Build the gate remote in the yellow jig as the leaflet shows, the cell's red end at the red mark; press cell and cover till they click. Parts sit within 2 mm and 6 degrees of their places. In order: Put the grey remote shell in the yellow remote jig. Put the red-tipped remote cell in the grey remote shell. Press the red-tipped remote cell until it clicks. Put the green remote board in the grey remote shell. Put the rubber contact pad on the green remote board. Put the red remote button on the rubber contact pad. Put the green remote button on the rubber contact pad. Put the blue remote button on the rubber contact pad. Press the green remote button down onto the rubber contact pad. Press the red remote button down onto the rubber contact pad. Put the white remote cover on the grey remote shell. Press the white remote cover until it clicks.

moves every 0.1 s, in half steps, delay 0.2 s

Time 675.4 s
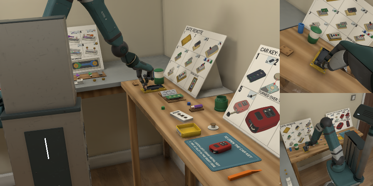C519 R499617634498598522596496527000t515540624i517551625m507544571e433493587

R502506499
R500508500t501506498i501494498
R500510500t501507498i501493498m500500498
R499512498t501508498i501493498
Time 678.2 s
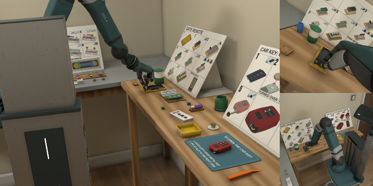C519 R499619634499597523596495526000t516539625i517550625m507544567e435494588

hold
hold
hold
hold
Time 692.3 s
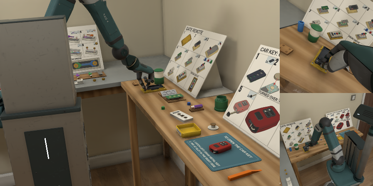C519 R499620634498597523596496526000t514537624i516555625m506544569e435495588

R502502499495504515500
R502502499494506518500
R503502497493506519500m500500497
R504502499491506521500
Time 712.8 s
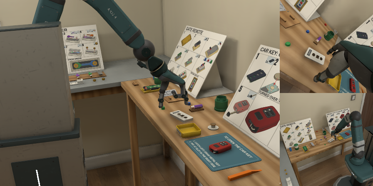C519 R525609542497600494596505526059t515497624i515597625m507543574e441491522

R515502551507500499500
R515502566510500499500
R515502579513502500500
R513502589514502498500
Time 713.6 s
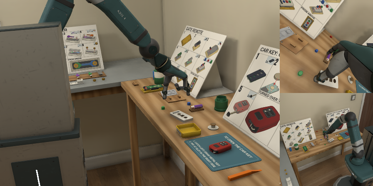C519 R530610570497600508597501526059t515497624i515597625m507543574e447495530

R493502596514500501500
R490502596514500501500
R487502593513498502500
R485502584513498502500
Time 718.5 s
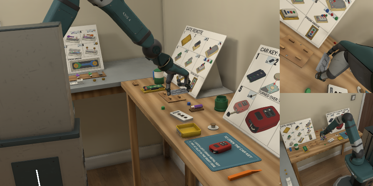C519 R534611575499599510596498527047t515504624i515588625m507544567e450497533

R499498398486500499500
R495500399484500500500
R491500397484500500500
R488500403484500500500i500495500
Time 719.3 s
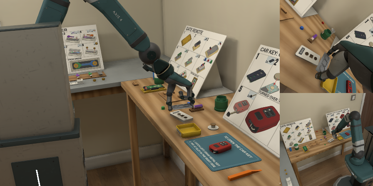C519 R531611535500599490596503527047t515504624i515588625m507544567e445493522

R489500459493500501500
R495500475
Rt500506500i500494500
R499500496498500501500
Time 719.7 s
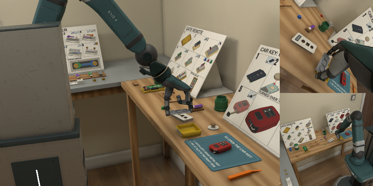C519 R528611525500599484596504527047t515504625i515588626m507544567e442491518

Ri500493500m500500499
hold
B504500500
B512500500
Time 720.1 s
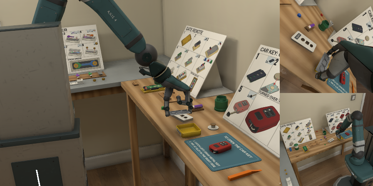C519 R527611524499599484596505527047t515504624i515588625m507544567e442491518

B522500500
B530500500
B538500500
B545500500
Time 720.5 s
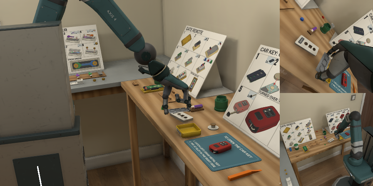C519 R526611533499599484596505527047t515504624i515588625m507544567e441491526

B551500500
B557500500
B562500500
B565500500
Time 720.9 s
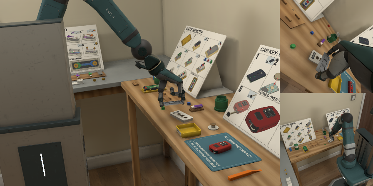C519 R523611551499599484596505527047t515504624i515588625m507544567e439491542

B567500500
B569500500
B569500500
B568500500
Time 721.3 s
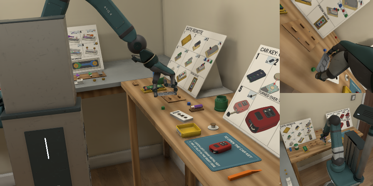C519 R518611584499599484596505527047t515504624i515588625m507544567e433491577

B566500500
B563500500
B559500500
B553500500
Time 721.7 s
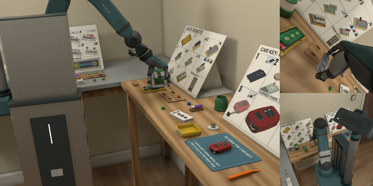C519 R514611610499599484596505527047t515504624i515588625m507544567e430491600

B547500500
B539500500
B532500500
B524500500
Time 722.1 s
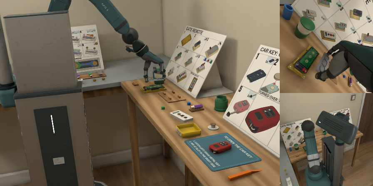C519 R511611632499599484596505527047t515504624i515588625m507544567e426491623

B515500500
B506500500
hold
hold
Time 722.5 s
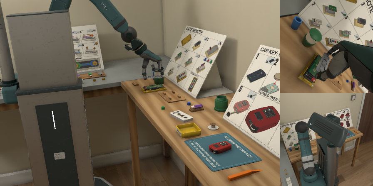C519 R509611641499599484596505527047t515504624i515588625m507544567e424491634

hold
R500510497
R502520493
R503524495
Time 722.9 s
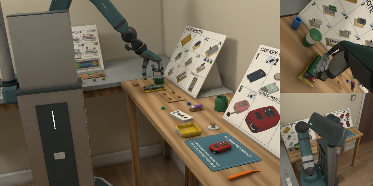C519 R509611641499599484596505527047t515504624i515588625m507544567e424491634

R502522496
R500520497
R499516498
hold
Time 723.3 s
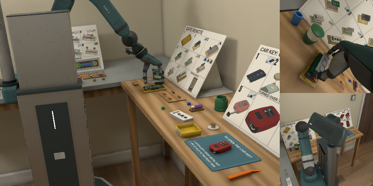C519 R510617639499599483596505527047t515504624i515588625m507544567e429494634

hold
hold
R500504500
R502506499
R502506499
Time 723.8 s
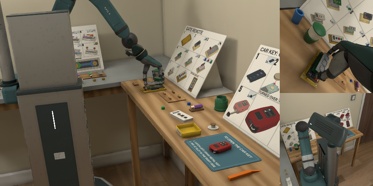C519 R510618639499599483596505527047t515504624i515588625m507544567e430494634

R500504500
R500502500
hold
hold
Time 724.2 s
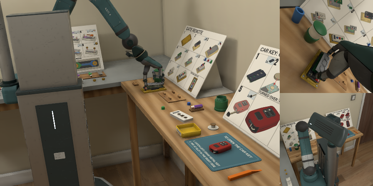C519 R510619639499599483596505527047t515504624i515588625m507544567e431494634

R500500500t501503500i500497500
Rt501500500i500499500
Rt500498500i500502500
Rt499496500i500504500
Rt499495500i500506500m500500502
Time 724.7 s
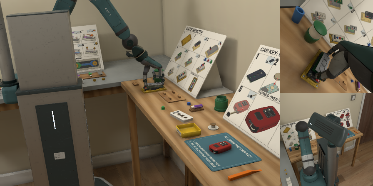C519 R510619639499599483596505527048t515503624i515589625m507544567e431495634

Rt500496500i500505500m500499505
Rm500500506
Rt501500500m500500505
R500494500
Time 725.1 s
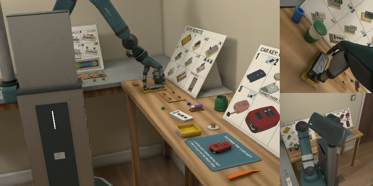C519 R510619639499599483596505527056t514498624i515594625m507543570e431495634

R500484500m500500502
R500472497t500512500i500489500
R501464492500502500500t500513500
R504464489t500512500i500489500
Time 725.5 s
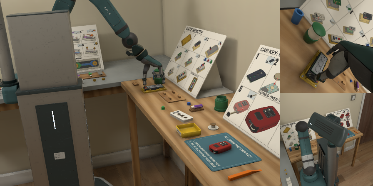C519 R510616639499599483596505527053t515500624i515593626m507544574e428493634

R504470486500504500500t500511500i500489500
R504480489t500511500i500489500
R502492493t500510500i500488500
R500498497t500509500i500494500
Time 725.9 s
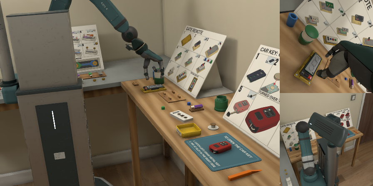C519 R511609637499599484597505524030t515516624i515577626m507544574e424491633

Rt500507500i500494500
Rt500502500i500496500
Ri500498500
Rt500503499i501494499m500500499
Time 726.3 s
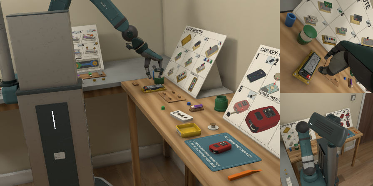C519 R511609636499599483597505524017t515525624i515569626m507544574e424491633

Rt500502499i500496499m499500500 B497500500
Rt501505499i501494499m500500498 B486500500
Rm500500497 B471500500
Rt500503500 B458500499
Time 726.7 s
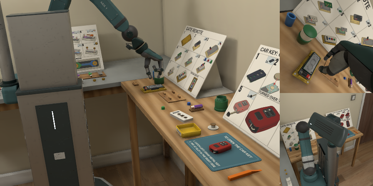C519 R511609635499599483597505524013t515527624i515565625m506544574e424491631

Rt499498501i499504501m500500502 B449500499
Rm500500502 B444500499
B443500500
Rt500499500m500500501 B447500500
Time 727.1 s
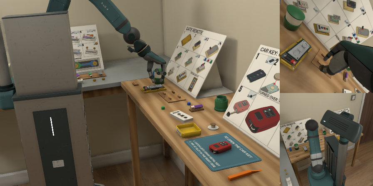C519 R514609613499599483597505524012t515527624i515566625m507544573e427491610

B455500500
B467500499
B481500499
hold
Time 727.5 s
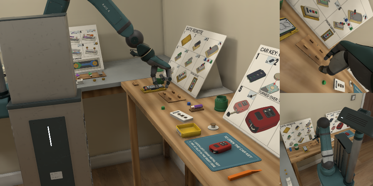C519 R517609593499599484597505524014t515526624i515567626m507544574e430491590

hold
hold
hold
R507500499504506499500
